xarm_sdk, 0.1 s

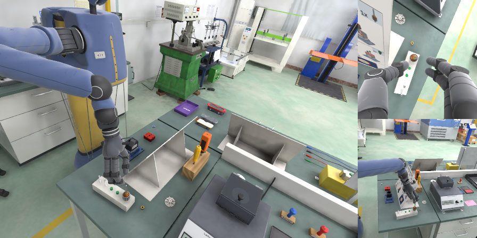R 831 -465 180, 37 -7 -92, 39 -89 23, 41, tips 0 -32 177, 15 31 178, -15 31 178. Base. Camera 1222 -786 826, -40 72 -57, 81 57 15
arm.set_servo_cartesian([830.7, -464.9, 180.0, 166.3, -17.9, 27.8])
arm.set_gripper_position(228)
arm.move_thumb(0.0, -32.3, 176.6)
arm.move_index(15.2, 31.0, 178.1)
arm.move_middle(-15.2, 31.3, 177.9)
base.move(0.0, 0.0, 0.0)

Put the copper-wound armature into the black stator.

arm.set_servo_cartesian([843.0, -468.3, 171.5, 174.1, -12.6, 26.2])
arm.set_gripper_position(113)
arm.move_thumb(0.0, -21.3, 176.6)
arm.move_index(15.2, 20.0, 178.1)
arm.move_middle(-15.2, 19.3, 177.9)
base.move(-0.1, 0.0, 0.0)
